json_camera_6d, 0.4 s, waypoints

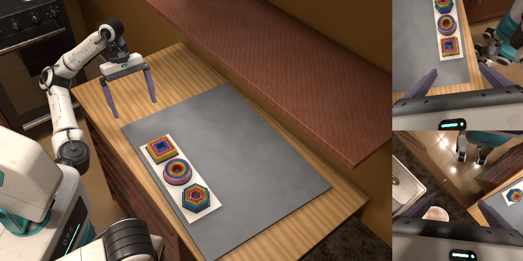R -90 330 692, 1 66 75, 21 -74 64, 128. L -204 -80 1208, 19 85 49, -85 39 -35, 128. Base. Camera 1911, 0 -66 -75
{"right": {"position": [-0.090, 0.330, 0.692], "rotation": [-0.978, -0.155, 0.142, 0.210, -0.737, 0.642], "gripper": 0.128}, "left": {"position": [-0.204, -0.080, 1.208], "rotation": [0.486, 0.349, -0.801, -0.852, 0.392, -0.346], "gripper": 0.128}, "base": [0.000, 0.000, 0.000]}

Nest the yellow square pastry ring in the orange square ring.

{"done": true}
